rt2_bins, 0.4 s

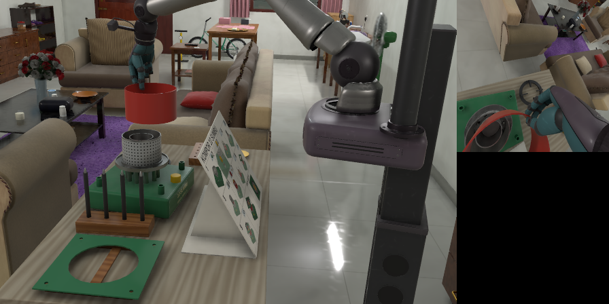R 706 -126 335, -27 24 -93, 70 -61 -36, 0, tips 15 40 124, 24 52 125, 5 53 125, -10 42 56, -22 42 51. Base. Camera -3 1185 666, 28 -89 -35, -95 -31 3

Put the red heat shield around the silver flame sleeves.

0 131 140 100 128 128 118 255 128 128 128 127 127 128 128 128 128 127 129 128 128 129 127 128 128 128
